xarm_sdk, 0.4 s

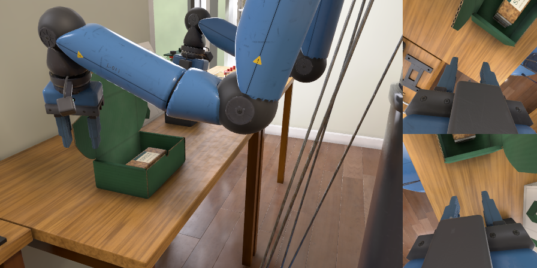R 452 -191 163, 13 17 -98, 99 -4 13, 45. L 504 203 175, 15 -21 -97, -92 -38 -6, 45. Base. Camera 47 724 439, 33 -87 -36, -93 -36 0
right.set_servo_cartesian([452.4, -190.7, 162.8, 172.5, -9.8, 89.1])
right.set_gripper_position(406)
left.set_servo_cartesian([504.3, 202.7, 174.9, -176.5, -14.7, -68.4])
left.set_gripper_position(411)
base.move(0.0, 0.0, 0.0)

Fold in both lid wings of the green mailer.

right.set_servo_cartesian([545.9, -192.4, 174.6, 177.5, -11.2, 89.6])
left.set_servo_cartesian([562.5, 181.1, 181.7, -180.2, -12.2, -89.4])
base.move(-0.1, 0.0, 0.0)
